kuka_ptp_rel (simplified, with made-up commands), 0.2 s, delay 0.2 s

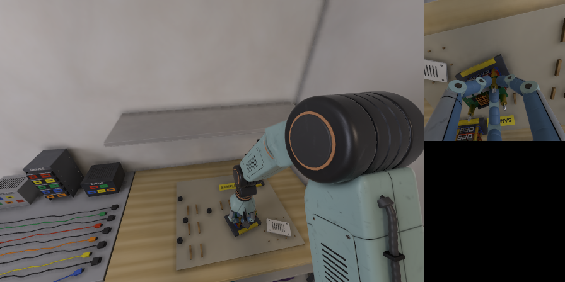R joints -3 23 121 -1 30 -46, 410 21 97, 1 0 -100, 65 76 0, 12, tips 0 -13 146, 11 6 146, -14 8 146. Torso joints 313. Base. Camera 56 195 734, 81 -14 -56, -17 -99 0

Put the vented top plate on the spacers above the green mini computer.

PTP_REL {A1 -0.01, A2 -1.49, A3 -0.12, A4 0.05, A5 1.58, A6 -0.05}
GRIP(44.9)
SET_thumb({thumb_x 0.0, thumb_y -16.0, thumb_z 1.0})
SET_index({index_x 13.6, index_y 7.9, index_z 0.9})
SET_middle({middle_x -12.0, middle_y 7.2, middle_z -0.1})
